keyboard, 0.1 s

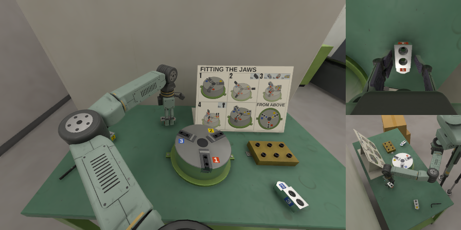R -26 455 537, 0 100 -1, -22 0 97, 56. Base. Camera 485, 0 63 78, 100 0 0

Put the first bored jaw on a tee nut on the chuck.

> x40
